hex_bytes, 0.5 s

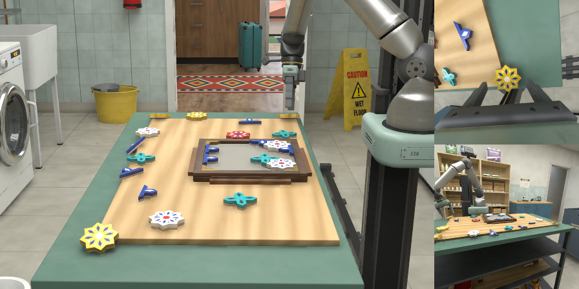R 230 477 1865, -5 94 -33, 19 33 92, 86. Camera 529, 0 31 95, 100 1 0

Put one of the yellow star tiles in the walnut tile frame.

83580C8EC7F97717E138E
